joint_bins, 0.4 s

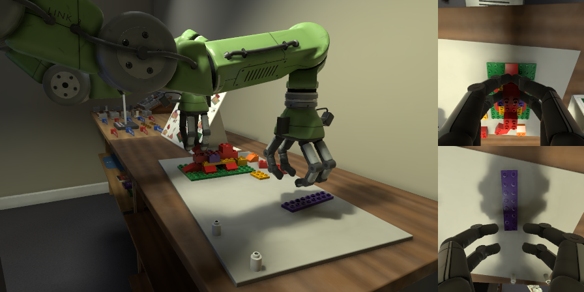R joints -7 -8 68 41 136 125 -137, 525 -145 816, 0 0 -100, 18 -98 0, 36, tips 18 -26 131, 18 26 130, -18 26 131, -18 -26 131. L joints -9 -32 64 81 118 150 39, 404 147 838, 0 0 -100, -3 100 0, 0, tips 18 7 146, 18 -6 146, -18 -21 146, -18 23 147. Torso joints 682. Base. Camera 174 -596 1018, 37 90 -23, 93 -38 0

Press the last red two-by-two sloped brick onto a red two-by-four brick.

128 128 128 128 128 128 128 73 128 128 128 128 128 128 128 128 128 128 128 128 128 131 124 128 130 125 130 0 128 128 128 128 128 128 128 128 128 128 128 128 128 128 128 128
